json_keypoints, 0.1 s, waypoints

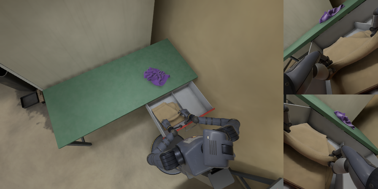R 375 -179 732, 14 13 -98, 98 14 16, 0, tips 17 50 121, 24 63 128, 4 52 124, -13 49 122, -28 52 109. L 346 17 732, 17 -6 -98, -98 -14 -16, 0, tips 21 -43 123, 22 -61 127, 4 -56 125, -13 -51 121, -27 -52 109. Base. Camera 203 377 2183, 35 -15 -92, -36 -93 1
{"right": {"points": [357.4, -194.6, 850.0, 364.8, -180.9, 730.6, 384.3, -178.0, 733.8], "thumb": [16.7, 49.7, 120.6], "index": [24.2, 63.2, 127.6], "middle": [4.3, 52.4, 124.3], "ring": [-12.5, 48.7, 121.9], "little": [-27.6, 51.6, 109.4]}, "left": {"points": [325.7, 24.0, 850.4, 335.9, 15.8, 730.7, 355.8, 18.7, 733.9], "thumb": [21.0, -43.0, 123.2], "index": [22.3, -61.0, 126.7], "middle": [4.2, -55.6, 125.4], "ring": [-12.6, -50.6, 121.4], "little": [-27.1, -52.3, 109.3]}, "base": [0.0, 0.0, 0.000]}

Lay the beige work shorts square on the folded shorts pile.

{"right": {"points": [352.6, -194.4, 843.0, 351.0, -182.6, 723.1, 370.7, -179.7, 724.8], "thumb": [20.7, 79.5, 101.1], "index": [19.0, 32.2, 114.1], "middle": [4.6, 43.6, 119.5], "ring": [-12.5, 49.6, 121.9], "little": [-27.7, 51.5, 109.4]}, "left": {"points": [320.9, 23.3, 843.2, 322.1, 13.8, 723.1, 341.8, 16.6, 724.8], "thumb": [21.5, -80.7, 99.9], "index": [19.0, -32.1, 113.4], "middle": [4.8, -44.1, 119.4], "ring": [-12.5, -50.1, 121.2], "little": [-27.0, -52.3, 109.3]}, "base": [-0.1, 0.0, 0.000]}
